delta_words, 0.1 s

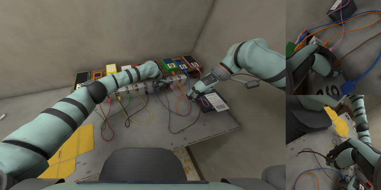R 217 336 227, 0 100 0, -96 0 -28, 6, tips 12 29 105, 22 46 106, 5 49 105. L 136 493 414, 0 100 1, -96 0 -27, 29, tips 13 -20 104, 17 -62 105, 5 -60 105. Base. Head 0 48. Camera 535, 0 81 59, 100 0 0

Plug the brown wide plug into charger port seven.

R right 0 close 6t504520492i495488494m500492496 L right 0 tipaway 0 open 1t500501501i503502500m501498500 B500500500
